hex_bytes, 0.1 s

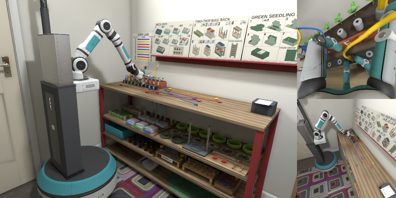R -44 325 1874, 43 56 71, -28 83 -48, 45, tips 0 -30 133, 111 -36 131, 17 27 133, -17 24 132, -113 -37 129. Base. Camera 1173, 1 27 96, 100 -2 0

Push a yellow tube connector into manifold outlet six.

7FA7EF7FB800800800D5E8008237F17D080F8227E97E67ED81F7E17EE811802804800800800
